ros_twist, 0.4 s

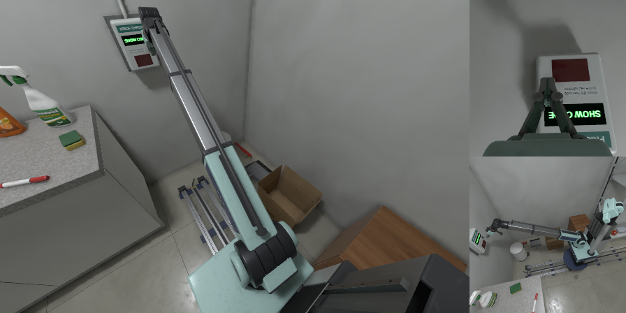R 1079 -100 1100, 74 -1 -67, 2 100 0, 0. Base. Camera 19 123 1350, 54 -39 -74, -59 -81 0

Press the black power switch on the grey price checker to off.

twist: {linear: {x: 0.015, y: -0.002, z: -0.004}, angular: {x: 0.00, y: 0.00, z: 0.00}}
gripper: {position: 0.000}
cmd_vel: {linear: {x: 0.000, y: 0.000}, angular: {z: 0.000}}
